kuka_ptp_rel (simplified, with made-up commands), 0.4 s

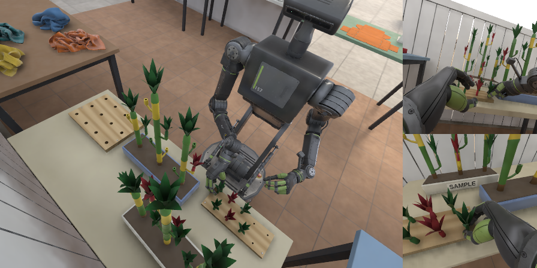R joints 5 4 -49 100 -28 -60 100, 431 64 12, 32 56 -76, 87 -49 0, 18, tips 15 31 125, 24 63 125, 7 63 126, -10 40 66, -22 39 60. L joints -43 0 22 110 129 -50 -71, 269 214 74, 57 -74 -35, -76 -32 -56, 28, tips 14 -25 125, 24 -68 125, 6 -69 125, -10 -41 66, -21 -40 59. Torso joints 359. Base. Camera 813 142 872, -53 -31 -79, -64 76 13

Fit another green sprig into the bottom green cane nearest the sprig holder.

R: PTP_REL {A1 0.11, A2 -0.15, A3 0.01, A4 -0.17, A5 -0.01, A6 -0.01, A7 -0.03}
R: GRIP(2.5)
R: SET_thumb({thumb_x 0.2, thumb_y 7.1, thumb_z 0.1})
R: SET_index({index_x 0.1, index_y -8.7, index_z 0.2})
R: SET_middle({middle_x 0.1, middle_y -8.0, middle_z 0.2})
L: GRIP(28.4)
